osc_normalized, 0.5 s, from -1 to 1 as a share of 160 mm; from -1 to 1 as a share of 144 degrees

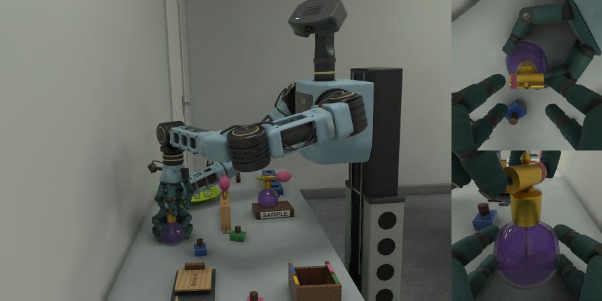R 532 56 32, -4 98 -21, 100 4 0, 54, tips 18 -35 131, 19 35 131, -19 38 131, -19 -40 131. L 517 71 111, 1 0 -100, -59 -81 -1, 44, tips 19 30 131, 19 -30 131, -19 -30 131, -19 29 131. Base. Camera 466 1293 531, -8 -98 -21, -100 9 -4

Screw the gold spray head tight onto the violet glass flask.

[0.000, 0.000, 0.000, 0.000, 0.000, 0.000, 0.30, 0.000, 0.000, 0.000, 0.000, 0.000, 0.000, 0.000, 0.000, 0.000, 0.000, 0.000, 0.000, 0.015, -0.117, 0.007, -0.001, 0.001, 0.423, 0.22, 0.000, 0.000, 0.000, 0.000, 0.000, 0.000, 0.000, 0.000, 0.000, 0.000, 0.000, 0.000, 0.000, 0.000, 0.000]
